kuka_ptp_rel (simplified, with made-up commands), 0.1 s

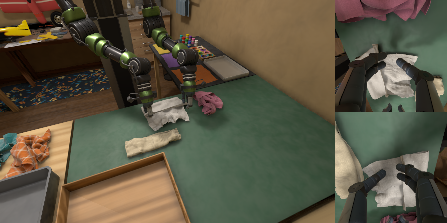R joints -36 22 60 -24 -56 -135, 543 78 67, -10 0 -99, -99 1 10, 22, tips 0 -20 146, 12 19 147, -12 19 147. L joints 10 7 81 14 -57 156, 546 283 68, -10 0 -99, 98 -17 -10, 21, tips 0 20 146, 12 -18 147, -12 -19 147. Torso joints 752. Base. Camera 1090 9 600, -68 21 -70, 33 94 -4

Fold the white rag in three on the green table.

R: PTP_REL {A1 0.05, A2 1.16, A3 -2.44, A4 -1.83, A5 2.12, A6 1.59}
R: GRIP(21.7)
L: PTP_REL {A1 -0.33, A2 0.48, A3 -1.21, A4 0.97, A5 2.30, A6 -0.83}
L: GRIP(21.1)
